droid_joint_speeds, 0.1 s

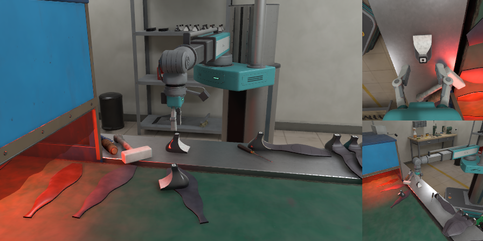R joints -40 103 130 0 -90 87, 598 455 84, -1 0 -100, 73 68 0, 45. Torso joints 540. Camera 1093 1232 407, -52 -79 -32, -83 55 -1

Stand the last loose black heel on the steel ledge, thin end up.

[0.00, 0.003, 0.003, 0.00, 0.00, 0.00, 0.36, -0.015]
